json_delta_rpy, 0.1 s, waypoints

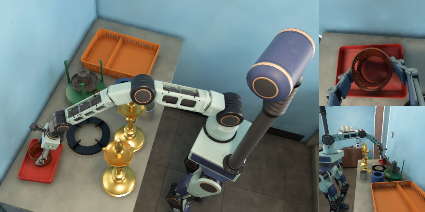R 705 416 83, 38 26 -89, 56 -83 0, 88. Base. Camera 50 813 1417, 19 -55 -81, -89 -45 10

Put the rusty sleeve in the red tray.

{"arm": {"position": {"x": 0.0, "y": -0.1, "z": -6.4}, "rotation": {"roll": -0.1, "pitch": 0.1, "yaw": 0.4}, "grip": 0.57}, "base": {"forward": 0.5, "left": -0.1, "turn_left": 0.0}}
